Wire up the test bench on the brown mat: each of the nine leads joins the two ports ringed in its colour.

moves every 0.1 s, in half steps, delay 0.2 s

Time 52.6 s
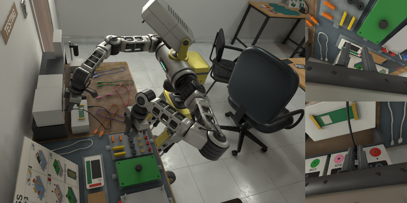C543 R430694427467594491528501404009e472640500 L506681385478597486554500416026e577636353

R472504493
R472504493
R472502493
R468502491
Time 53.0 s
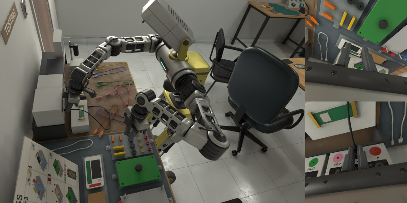C543 R429694427467594491529501404009e472640499 L506681385478597486554500416026e577636353

R496504498500500500500
hold
hold
hold
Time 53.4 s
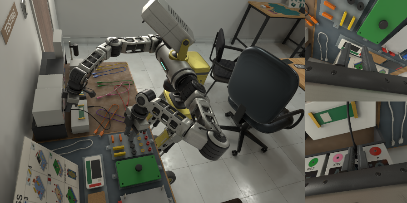C543 R428694427469595492529502404009e473640498 L505681385478597486554500416026e577636353

hold
hold
R498502500500500500500
hold
hold
hold
R500500500
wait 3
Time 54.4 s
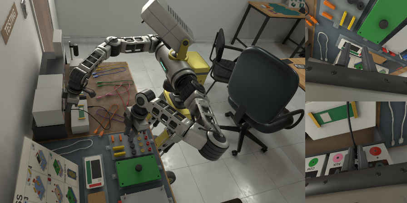C543 R428694427469595492528502404009e472640498 L505681385478597486554500416026e577636353

R500500500500500500512
hold
hold
hold
hold
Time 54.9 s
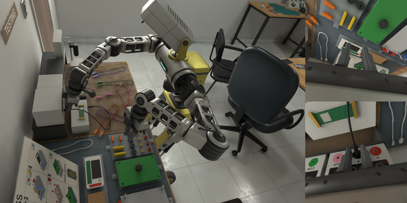C543 R428694427469595492528502404021e472640498 L505681385478597486554500416026e577636353

hold
R504488500
R514476503500500502503
R538468510498498502500
R561468520498496500500
R578480537500492498500
R584496555500490498500
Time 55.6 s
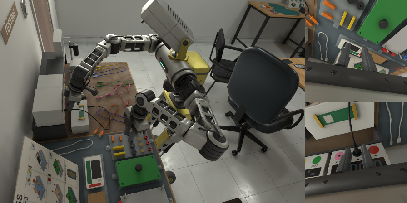C543 R432690428468594492529501404024e471637502 L505681385478597486554500416026e577636353

R567508581500490498500
R544514602500490498500
R529516615500490498500
R523518619502490498500
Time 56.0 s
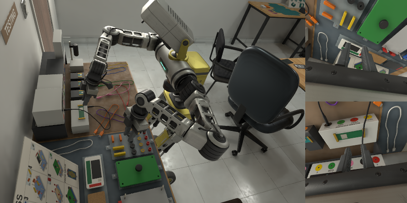C543 R449688442469594489536501407024e465634524 L505681385478597486554500416026e577636353

R521518621502488498500
R521522621502488498500
R520532613500490496500
R518544597500490496500
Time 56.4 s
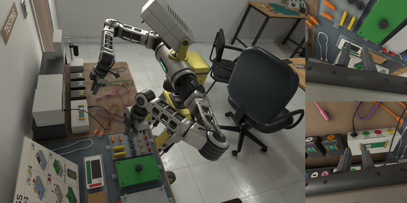C543 R453691464470594486543501410024e465635543 L505681385478597486554500416026e577636353

R511566568502490498500
R505580538502490500500
R503570516500492500500
R502548504
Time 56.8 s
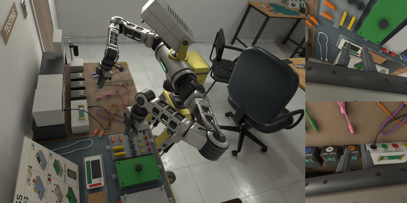C543 R457701484472595484550500413024e471640564 L505681385478597486554500416026e577636353

R500524500500498500500
hold
hold
hold
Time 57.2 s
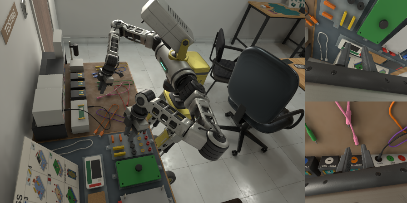C543 R457712486473595483553500415024e472646566 L505681385478597486554500416026e577636353

hold
hold
R498498498
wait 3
R498512498502500498500
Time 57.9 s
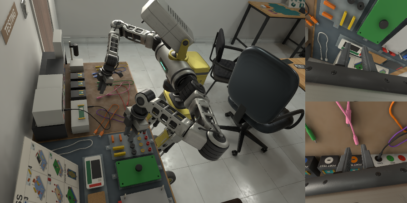C543 R457712485473595483553500415024e472646566 L505681385478597486554500416026e577636353

R494526496504500494500
R494540494504500494500
R494546494504498494500
R496542496
R498532498
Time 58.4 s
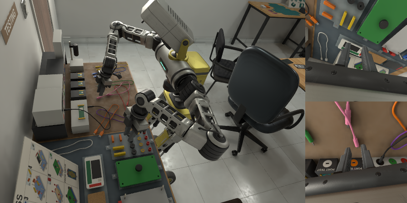C543 R456716485476596485553500415024e471648564 L505681385478597486554500416026e577636353

R500518500
hold
hold
hold
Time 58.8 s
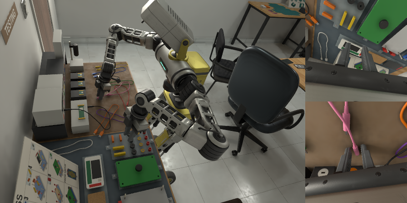C543 R455723484478596486554500416024e470651562 L505681385478597486554500416026e577636353

R500498500500500500476
hold
R500500500
hold
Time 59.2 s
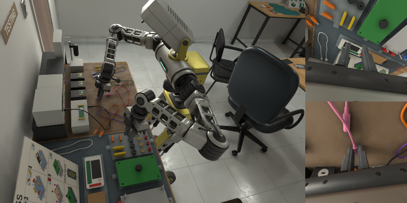C543 R455723484478596486554500416010e470651562 L505681385478597486554500416026e577636353

hold
hold
R500484500e498482498
R498464500500502500500e498474498
R496438500500508500500e500470502
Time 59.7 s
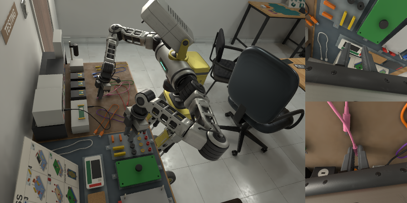C543 R455723484478596486554500416010e470651562 L505681385478597486554500416026e577636353

R488422502500512502500
R460424506500514502500
R430436509500516502500
R408440512498520502500
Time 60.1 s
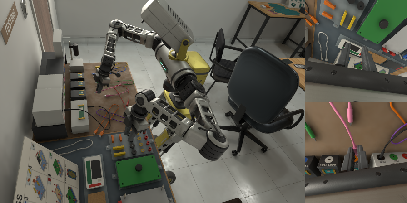C543 R453709485476596487549500413010e470644563 L505681385478597486554500416026e577636353

R400438512498520504500
R398442512498518504500
R404452508500518504500
R418476503500514502500
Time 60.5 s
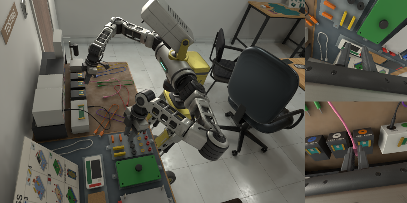C543 R434696487473596489536500407010e470639562 L505681385478597486554500416026e577636353

R432498495
R450514490500502502500
R464516491
R482512495
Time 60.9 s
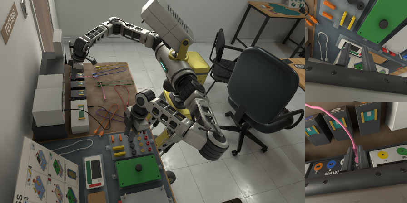C543 R416693487471595492528500404010e467638554 L505681385478597486554500416026e577636353

hold
hold
hold
hold
hold
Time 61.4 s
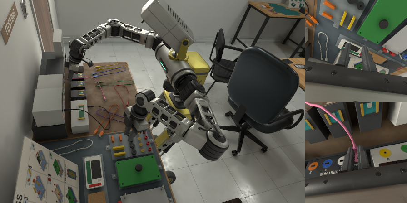C543 R414694486471595492528500404010e467639553 L505681385478597486554500416026e577636353

R496500500
R492500498
R490500496
R488500496
R488502496
R486502497498500500500
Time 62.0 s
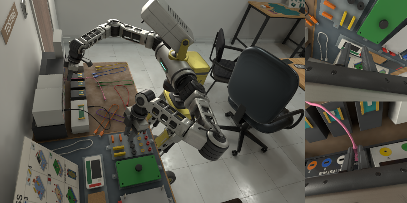C543 R413694486471595492528500404010e467639552 L505681385478597486554500416026e577636353

R484502497
R482502495
R478502495
R478502495
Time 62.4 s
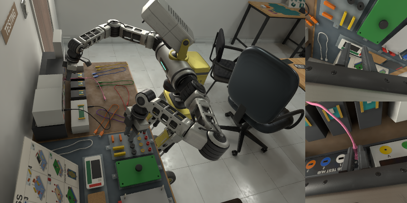C543 R411694485472596491528499404010e466640550 L506681385478597486554500416026e577636353

R476502495
R496502500500500500500
R496502500498500504500
hold
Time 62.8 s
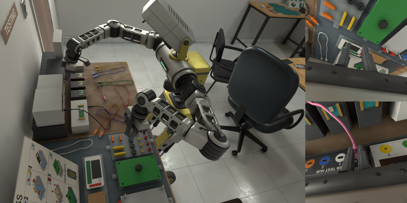C543 R411694485473596492529500404010e466640549 L506681385478597486554500416026e577636353

R496502498500500502500
hold
hold
R500500500500500500500
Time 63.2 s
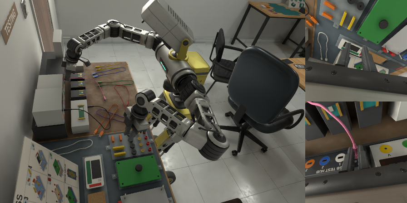C543 R411694485472596491529500404010e466640550 L505681385478597486554500416026e577636353

hold
hold
hold
R500500500500500500512
hold
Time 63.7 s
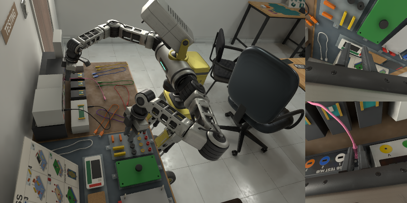C543 R411694485472596492528500404010e466639550 L505681385478597486554500416026e577636353

hold
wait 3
R504486502498500502500
R510472504498504504500
R518466505500516502500
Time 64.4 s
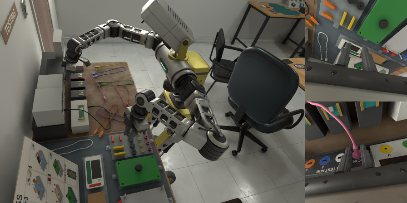C543 R411694485472596492528500404022e466639550 L505681385478597486554500416026e577636353

R524470507500530500500
R528482509500546500500
R532494511500560500500
R534500511500568500500
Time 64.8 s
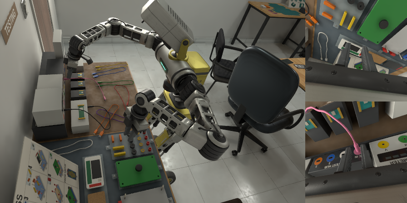C543 R414688486470595494518500402022e467636552 L505681385478597486554500416026e577636353

R532498509500570500500
R532498509500570500500
R534500511500572500500
R534502511500572500500
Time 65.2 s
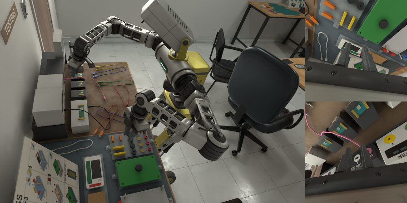C543 R421687488470595508471499404022e467635550 L505681385478597486554500416026e577636353

R534502507500570500500
R532502505500570500500
R532504503500570500500
R534508501500570500500e497494478
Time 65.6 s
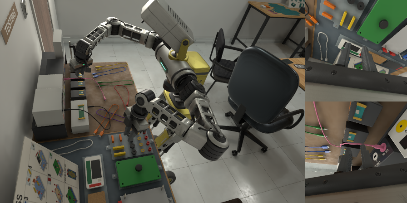C543 R428687490478595522427499431022e466634546 L505681385478597486554500416026e577636353

R534510497502570500500e499484476
R532510497502570500500e499488480
R534510495500570500500e499490484
R534510497500570500500e502488494
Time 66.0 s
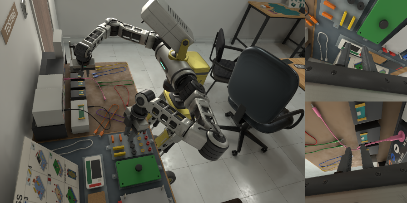C543 R435689491492595530403500476022e465633541 L505681385478597486554500416026e577636353

R534510495500570500500e502494500
R534510495500570500500
R532510495500570500500
R532510497500570500500
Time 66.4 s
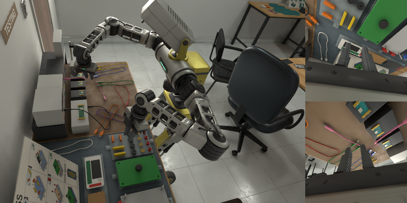C543 R444691489510595530406500533022e465632540 L505681385478597486554500416026e577636353

R534512497500570500500
R534510497500570500500
R532510495500570500500
R532510495500570500500
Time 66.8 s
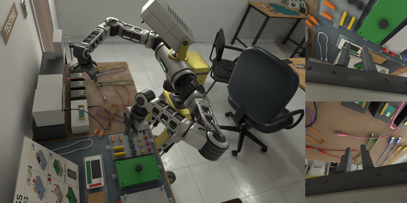C543 R451693489523595521434500575022e466634544 L505681385478597486554500416026e577636353

R534512495500570500500
R532512495500572498500
R526514497500572498500
R520520497500570500500
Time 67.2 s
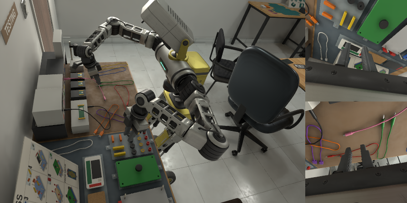C543 R457695488530595509473500596022e466635550 L505681385478597486554500416026e577636353

R516524497500570500500
R510528500500570500500
R504532500500570498500
R502534500500570498500
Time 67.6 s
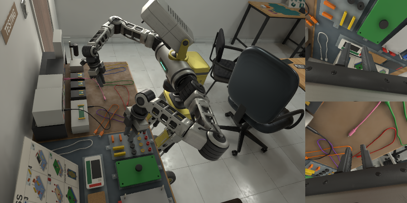C543 R461699487531595492525500597022e469637558 L505681385478597486554500416026e577636353

R500534500500570500500
R500532500500568500500
R500530500500562500500
R498522500500546500500
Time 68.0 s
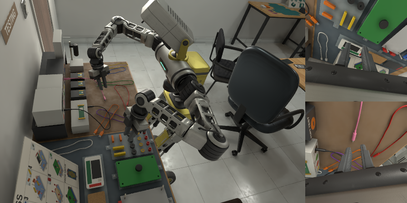C543 R462706487523595478569500572022e472640566 L505681385478597486554500416026e577636353

R500514500500530500500
R500506500
R500502500500504500500
hold
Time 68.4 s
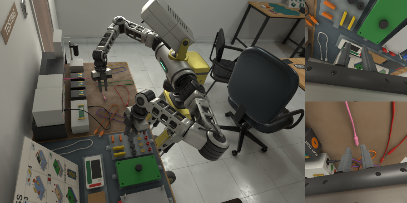C543 R462711487514595471590500544022e474641570 L505681385478597486554500416026e577636353

hold
R504512496502502500500
R506526490
R508540488502502500500e489508480
R508546488502504500500
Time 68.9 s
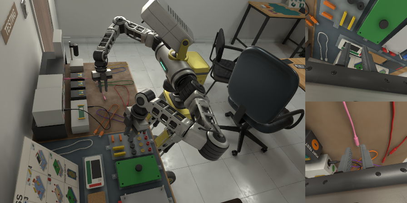C543 R462712486513595471591500541022e474642570 L505681385478597486554500416026e577636353

R506540492
R502532498
R500518500
hold
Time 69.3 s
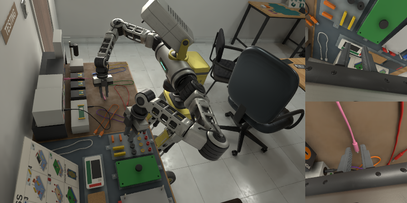C543 R464721484513595472592499540022e472644566 L505681385478597486554500416026e577636353

hold
hold
R500500500500500500478
hold
hold
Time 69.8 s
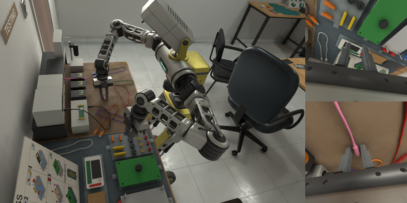C543 R464723484513595472592499540022e472645565 L505681385478597486554500416026e577636353

hold
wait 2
R500484500500498500500
R500468500500494500500
R500462500500480500500
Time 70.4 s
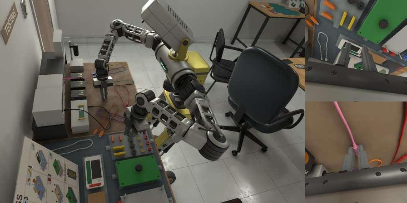C543 R464723484513595472592499540010e472645565 L505681385478597486554500416026e577636353

R500464500500462500500
R500464500500446500500
R500462500500436500500
R500462500500432500500
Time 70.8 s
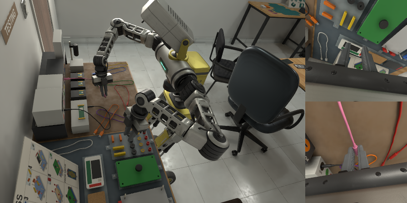C543 R464716484517595474585499553010e472643565 L505681385478597486554500416026e577636353

R500462498500430500500
R500464498500430500500
R500464500500430500500e489478464
R498464500500430500500e491478466
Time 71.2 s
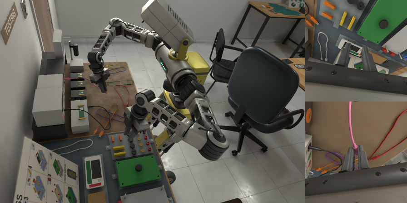C543 R464708484527595485550499586010e469641560 L505681385478597486554500416026e577636353

R496466496500430502500
R496470492500430500500
R492474488500430500500
R487482482500430500500
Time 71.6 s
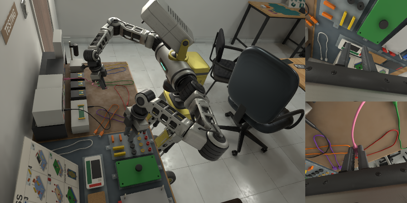C543 R463701484531595500501500600010e467637552 L505681385478597486554500416026e577636353

R483486477500430500500
R483490473500430500500
R481494469498430500500
R481496469498430500500
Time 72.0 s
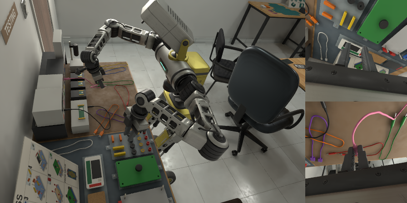C543 R461696480527595515452499588010e465636541 L505681385478597486554500416026e577636353

R479496469500430500500
R479494469500430500500
R479494469500430500500
R479494469498430500500
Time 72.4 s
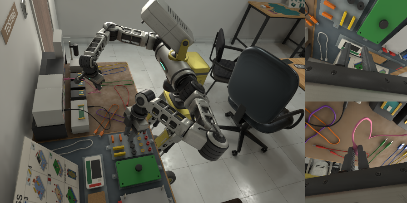C543 R457695474516595526415500553010e465635529 L505681385478597486554500416026e577636353

R479494469498430500500e507484468
R479494469498430500500e505488472
R479494469500430500500e505492478
R481496471500430500500e505492482
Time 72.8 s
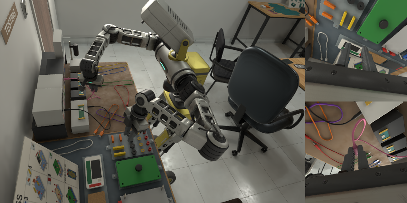C543 R452694467501595531400500504010e466634521 L505681385478597486554500416026e577636353

R481496471500430500500
R479494471500430500500
R479492469500430500500
R481494469500430500500
